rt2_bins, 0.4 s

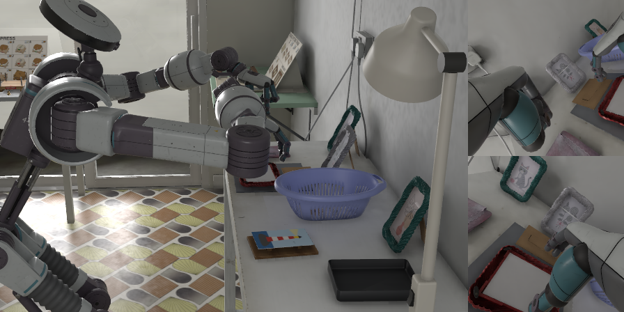R 689 -8 88, 0 0 -100, 98 -19 0, 105, tips 22 -5 153, 33 122 155, 9 120 154. L 773 209 176, 25 -22 -94, -70 63 -33, 0, tips 30 -54 100, 26 -60 154, 8 -55 93. Base. Camera 27 -1961 827, 26 90 -34, 96 -27 0

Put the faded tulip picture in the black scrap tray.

0 122 135 114 128 128 131 69 128 133 128 128 123 128 128 125 128 128 128 128 128 128 128 255 128 128 128 128 128 128 128 128 128 128 128 128
